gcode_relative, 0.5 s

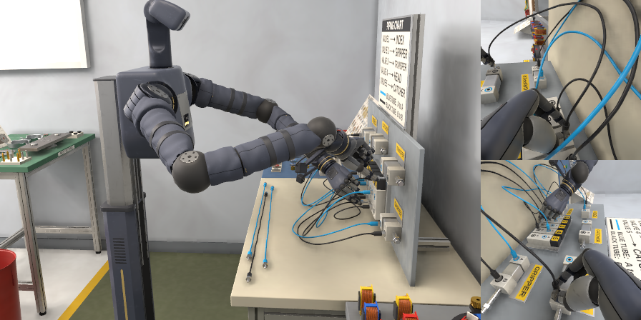R 668 -274 240, 76 0 -65, 1 100 0, 0, tips 14 36 125, 16 59 127, 7 44 66, -10 42 58, -22 41 53. L 670 1 73, 75 0 -66, 1 100 0, 1, tips 14 -35 125, 16 -58 126, 7 -44 66, -10 -42 59, -21 -41 53. Base. Camera 473 -1475 604, -12 96 -26, 99 11 -3

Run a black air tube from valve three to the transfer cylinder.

T1 G91 G1 X8.9 Y-0.3 Z0.6 A0.2 B1.4 C0.0 S0.0
T1 M100 (thumb) -1.6 -0.8 0.0
T2 G91 G1 X7.1 Y0.3 Z2.8 A-0.2 B1.2 C0.5 S0.0
